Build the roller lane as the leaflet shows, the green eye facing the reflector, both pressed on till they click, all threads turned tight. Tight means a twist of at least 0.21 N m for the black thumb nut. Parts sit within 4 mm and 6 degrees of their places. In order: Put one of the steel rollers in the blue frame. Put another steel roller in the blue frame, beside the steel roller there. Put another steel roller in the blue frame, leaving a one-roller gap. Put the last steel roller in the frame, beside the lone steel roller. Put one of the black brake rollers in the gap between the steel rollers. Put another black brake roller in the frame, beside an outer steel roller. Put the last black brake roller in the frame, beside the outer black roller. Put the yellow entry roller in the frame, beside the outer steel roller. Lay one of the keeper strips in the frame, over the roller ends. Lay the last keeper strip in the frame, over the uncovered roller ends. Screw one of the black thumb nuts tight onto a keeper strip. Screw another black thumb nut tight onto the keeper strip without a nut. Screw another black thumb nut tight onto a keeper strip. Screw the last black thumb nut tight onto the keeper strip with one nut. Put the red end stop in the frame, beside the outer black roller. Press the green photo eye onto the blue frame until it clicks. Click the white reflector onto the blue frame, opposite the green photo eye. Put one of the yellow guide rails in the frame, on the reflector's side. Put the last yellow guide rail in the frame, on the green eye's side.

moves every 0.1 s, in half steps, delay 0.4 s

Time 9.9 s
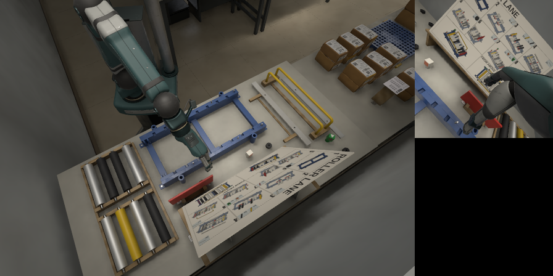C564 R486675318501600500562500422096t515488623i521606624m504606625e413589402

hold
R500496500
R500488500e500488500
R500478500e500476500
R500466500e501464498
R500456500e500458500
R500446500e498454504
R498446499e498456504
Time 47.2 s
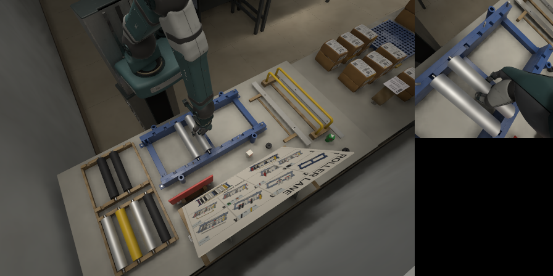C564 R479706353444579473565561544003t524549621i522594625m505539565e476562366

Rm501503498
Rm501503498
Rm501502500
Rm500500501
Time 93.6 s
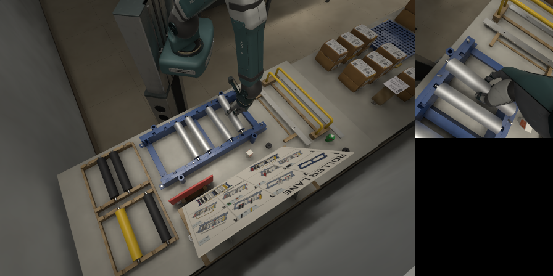C564 R518700377435575487566564539004t523549622i524594625m505542563e512559393

R500508497
R500506500
hold
hold
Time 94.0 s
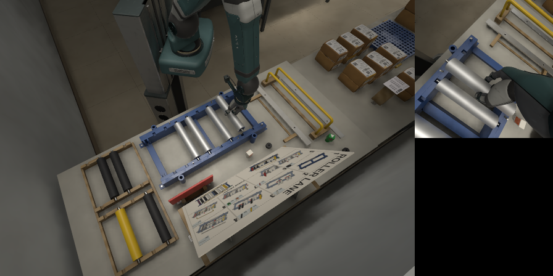C564 R517697375440578480567562540004t523549622i524594625m505542563e509557394

hold
R499514502498500499500
R499530504497500498500
R500534503
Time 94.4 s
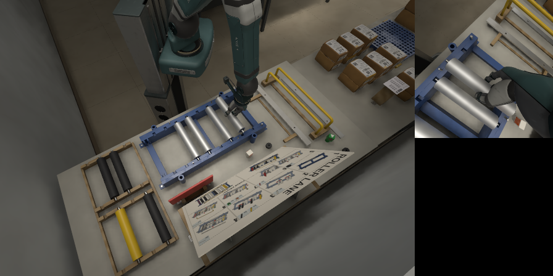C564 R517699375440578480567562540004t523549622i524594625m505542563e510558393

R500530500
R498524499
R498518499
hold
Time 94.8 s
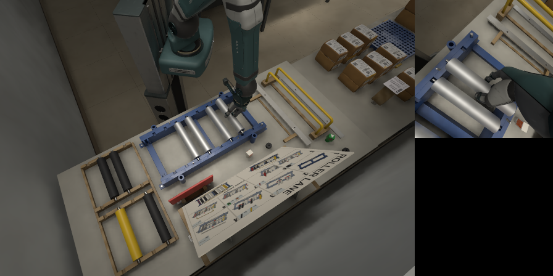C564 R517704375441578479568562539004t523549622i524594625m505542563e512561391

R500504500
hold
hold
Rt500492503i500502500m501498501
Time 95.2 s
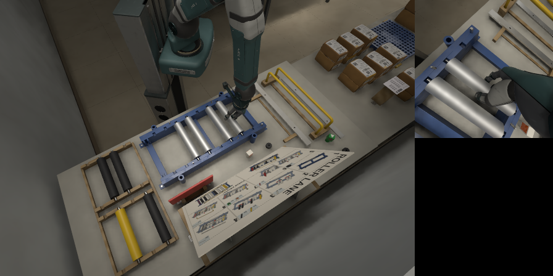C564 R517708375441578479568562539004t523549622i524594625m505542563e514564388

Rt499471506i500503500m502497502
Rt500463505i500503500m503496503
R498500499t499475503m501499501
Rt499501500i500499500m499501499
Rt500513499i500498500m498503498
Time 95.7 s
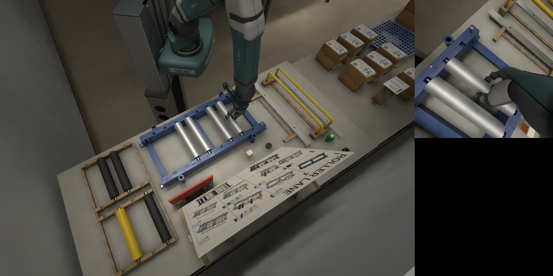C564 R517708375441578479568562539008t523545623i524595625m505540564e515564388

Rt500514498m497504497
Rt500508499i500498500m498504498
Ri500498500m499502499
Rt500502500i500497500m501499501
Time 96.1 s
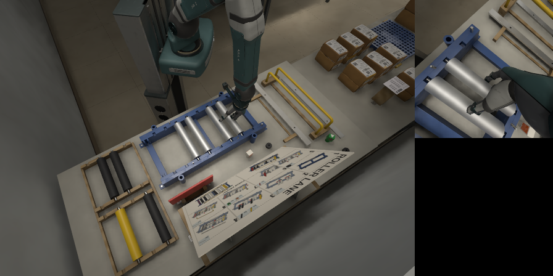C564 R517708375441578479568562539033t522520628i524597625m506539565e514564388

Ri500497501m501497502
Rm502496503
Rm502496503
Ri500498501m502498501
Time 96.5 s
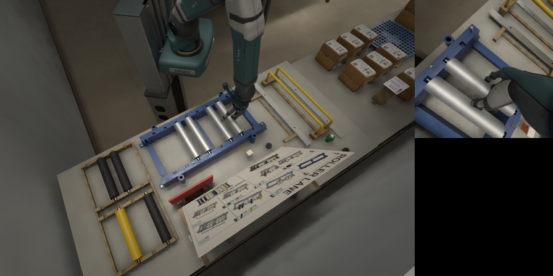C564 R517708375441578479568562539023t522531627i524596625m504543562e514564388

R503496502500498500500i499498500m500501499
R510488507500494500500i499498500
R510472510i499499499m499502499
R507454507500496500500i500499499
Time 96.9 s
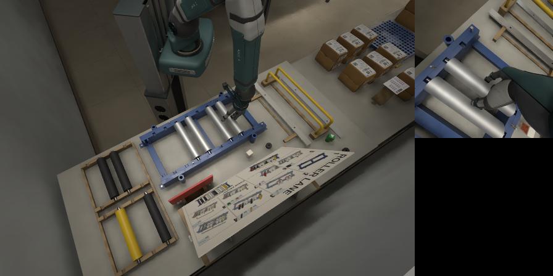C564 R517708375441578479568562539020t522532627i524595626m506538566e514564388

R492438494500504500500i501500499
R471432479500514500500i502500500
R454438468500522500500t499502499i500501500
R449450464500524500500t499503499i498501501
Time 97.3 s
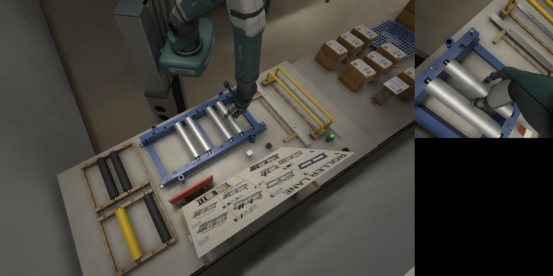C564 R519704376442578477567562541021t522532627i523595625m506540564e513560393

R462468474502518501500t498503499
R484486489502510501500i498500500
hold
Rt500501499i499500500
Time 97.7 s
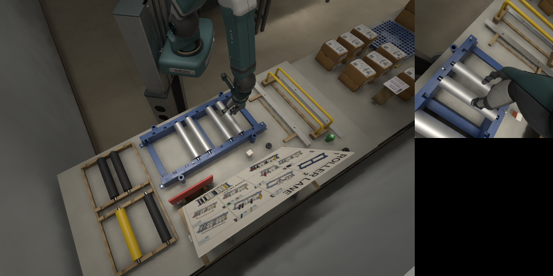C564 R512691372440578483571562534020t522533626i524595625m506540564e500552397

R502500501
hold
hold
R503500500
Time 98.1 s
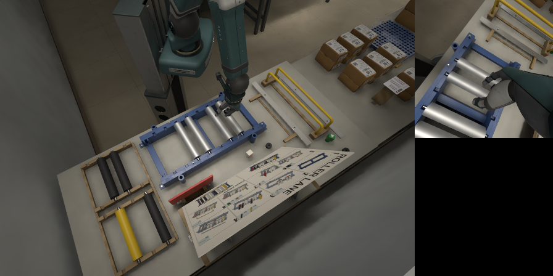C564 R508688369439578488573562530018t520535625i522595625m506540564e498551397

hold
hold
hold
hold
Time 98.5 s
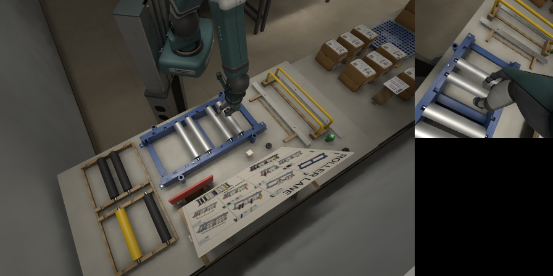C564 R508688370439578488573562530017t521536625i521596626m506540564e498551397

hold
hold
hold
B496500503
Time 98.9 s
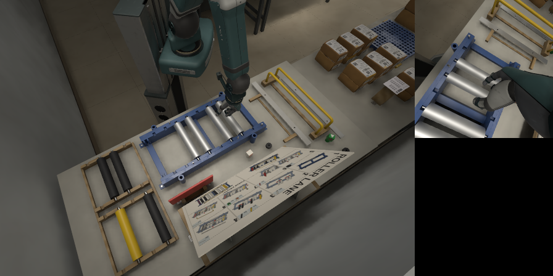C564 R508688369439578488573562530017t521536625i521596626m506540564e498551397

B485500509
R499500502 B471499521
B457498537
B447497548
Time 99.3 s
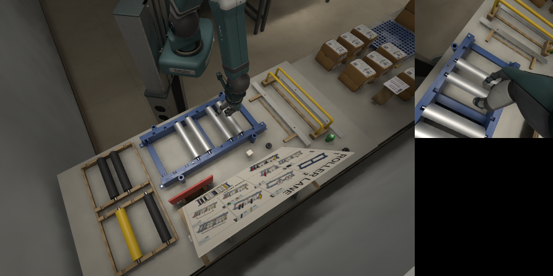C564 R508688369439578488573562530017t521536625i521596626m506540564e498551397

B440496551
B436495553
R500500500 B436495551
B441495545
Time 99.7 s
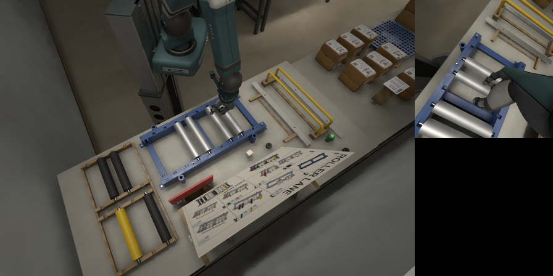C564 R498688374439578485571562532017t521536625i521596626m506540564e485551402

B449496538
B459496528
B472497517
R500500497 B488497507
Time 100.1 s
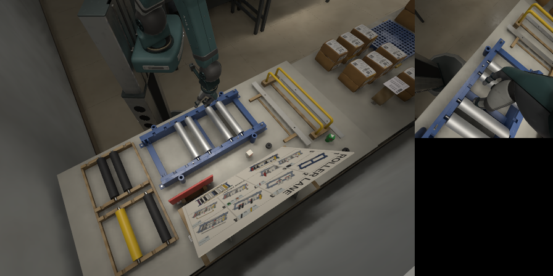C564 R480688384442578477567562542017t521536625i521596626m506540564e464551410

B504497506
B518498519
B531498540
R504500505 B542500559
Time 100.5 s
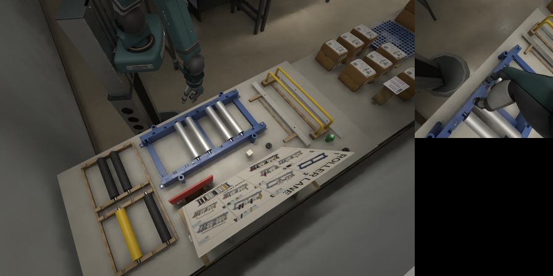C564 R469688388444578473563562547017t521536625i521596626m506540564e453551412

B551501571
B556502579
B557503580
R501500502 B555503580
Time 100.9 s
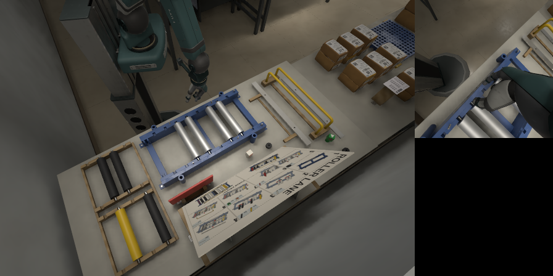C564 R480688392445578470560562550017t521536625i521596626m506540564e466551417

B550503572
B542502560
B530501545
B517501528
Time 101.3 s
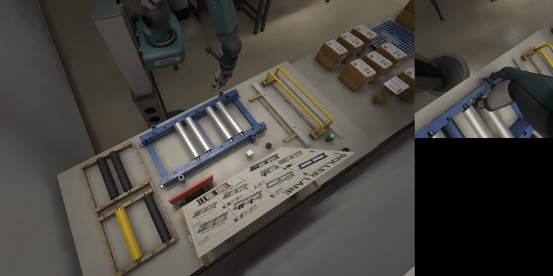C564 R512688412452578459549562561017t521536625i521596626m506540564e492551434

R494498496 B506501512
B503500496
R499500496 B505500484
B508500476
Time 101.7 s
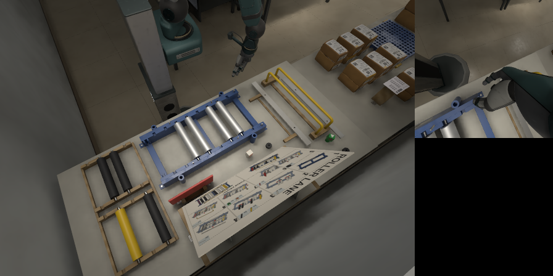C564 R531688430459578453539562568017t521536625i521596626m506540564e506551446

R502502499 B511500470
B514500464
B516500458
B518500453
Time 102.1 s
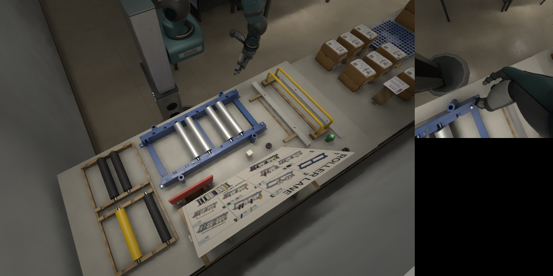C564 R532688429458578454541562567017t521536625i521596626m506540564e508551445

B521499447
B523499440
R502500499 B525499435
B527499431
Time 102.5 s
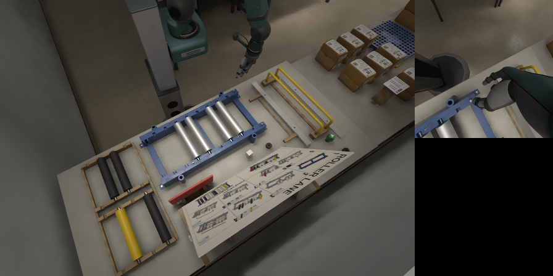C564 R534688423453578458547562563017t521536625i521596626m506540564e512551441

B529499427
B530498422
B531498418
R499500499 B532498415
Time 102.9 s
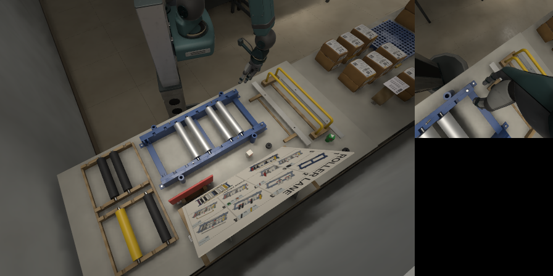C564 R536688412447578467558562553017t521536625i521596626m506540564e519551434

B532498415
B533497412
B533497411
B534497412
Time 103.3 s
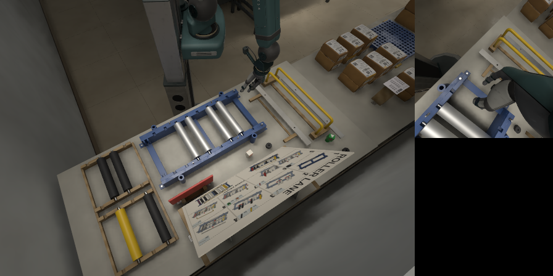C564 R537688399441578480568562539017t521536625i521596626m506540564e524551423

B533497414
B533497415
B532497416
B532497419
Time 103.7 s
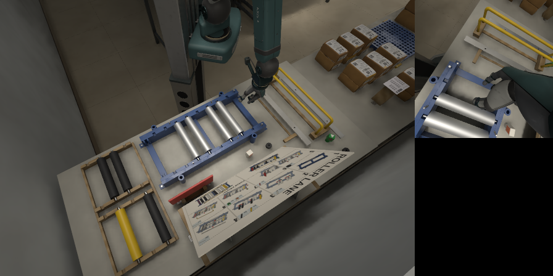C564 R533688383437578496576562520017t521536625i521596626m506540564e528551410

B530497422
B529498426
B527498431
B526498434
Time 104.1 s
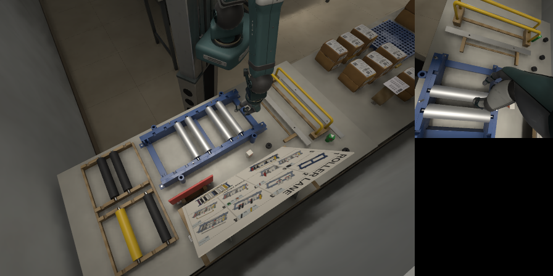C564 R527688370438578511578562501017t521536625i521596626m506540564e528551398

B523498438
B521498445
B519498450
B517499456
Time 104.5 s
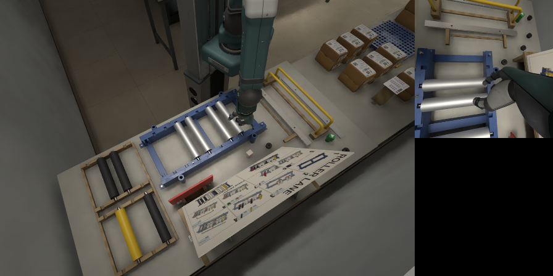C564 R519688360442578524577562484017t521536625i521596626m506540564e525551387

R502500500 B514499463
B511499470
B509499475
B506499482
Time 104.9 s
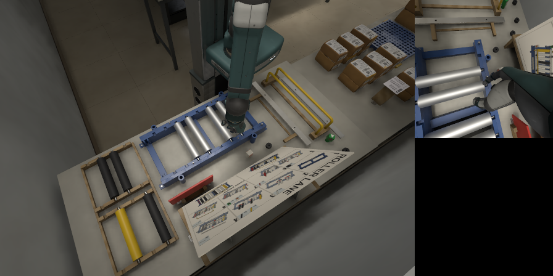C564 R511688354447578533573562472017t521536625i521596626m506540564e523551380

R502500500 B503499490
hold
hold
hold
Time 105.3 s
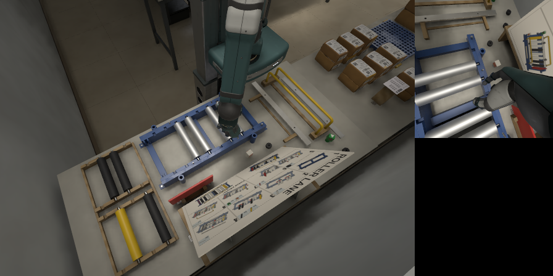C564 R507688351450578537571562466017t521536625i521596626m506540564e521551377

hold
R489494478497516503500 B500500500
R473488455495534503500
R458482434493550504500
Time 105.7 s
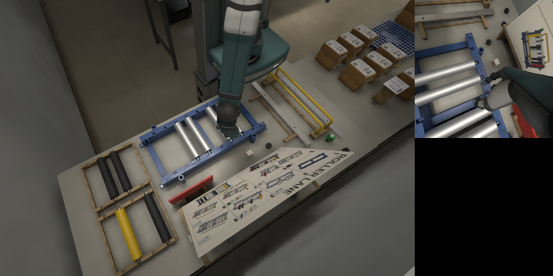C564 R507688351450578538570562465017t521536625i521596626m506540564e521551376

R447480424489558505500
R442482421487562505500
R440486420487564505500
R438490420488564503500
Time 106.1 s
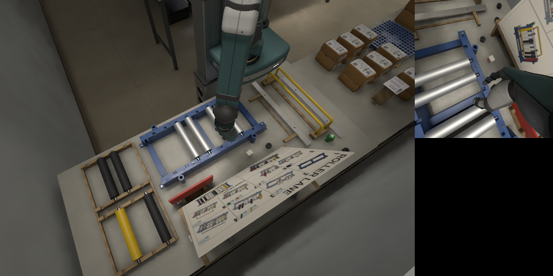C564 R504687345455578543563562453017t521536625i521596626m506540564e518552375

R435494419486564503500
R434500421486564503500
R432504422484564502500
R430510422484564502500
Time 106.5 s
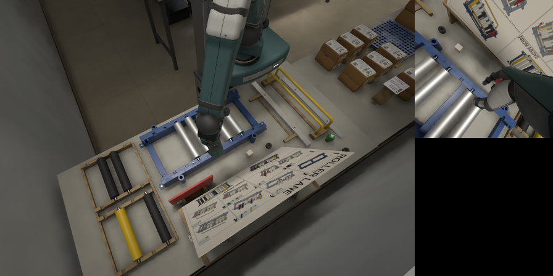C564 R492683329475581553532559426017t521536625i521596626m506540564e512556372

R428514423484564500500
R426520423484564500500
R426524423481562498500
R426530423479562499500
